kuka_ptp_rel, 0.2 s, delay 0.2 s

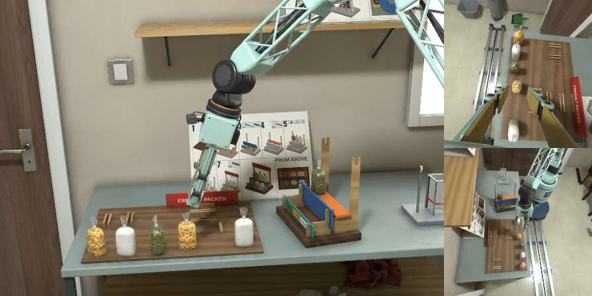R joints 57 29 102 18 32 -45, 531 -676 169, 30 -16 -94, -44 -90 1, 55. Torso joints 16. Base. Camera 1064 609 743, -41 -86 -31, -90 44 -3

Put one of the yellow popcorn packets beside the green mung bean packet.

PTP_REL {A1 -0.02, A2 0.09, A3 -0.09, A4 -0.07, A5 0.03, A6 0.09}
